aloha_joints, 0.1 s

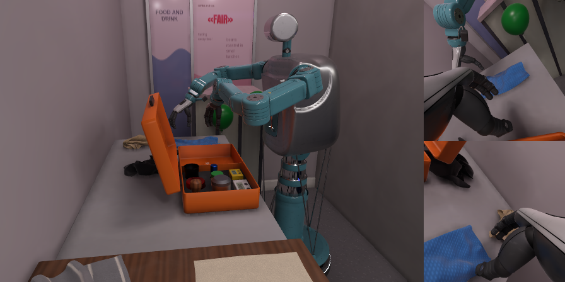R joints 88 48 -91 107 52 -58 53, 554 -182 902, 0 0 -100, 96 27 0, 61, tips 15 8 125, 21 85 125, 4 85 125. L joints 82 36 -77 120 72 -63 13, 415 23 952, 0 0 -100, -34 94 0, 55, tips 15 -12 125, 21 -82 126, 4 -82 126. Torso joints 277. Base. Camera 621 1407 1340, -13 -94 -31, -99 14 0
[1.435, 0.629, -1.346, 2.097, 1.256, -1.095, 0.223, 0.57, 0.015, -0.012, 0.125, 0.021, -0.082, 0.126, 0.004, -0.082, 0.126, 1.533, 0.845, -1.585, 1.864, 0.903, -1.019, 0.923, 0.64, 0.015, 0.008, 0.125, 0.021, 0.085, 0.125, 0.004, 0.085, 0.125, 0.277, 0.000, 0.000, 0.000]

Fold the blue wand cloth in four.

[1.434, 0.630, -1.346, 2.097, 1.256, -1.095, 0.223, 0.57, 0.015, -0.011, 0.124, 0.021, -0.082, 0.126, 0.004, -0.082, 0.126, 1.481, 0.782, -1.583, 1.868, 0.761, -1.122, 1.145, 0.64, 0.015, 0.008, 0.125, 0.021, 0.085, 0.125, 0.004, 0.085, 0.125, 0.277, 0.000, 0.000, 0.000]
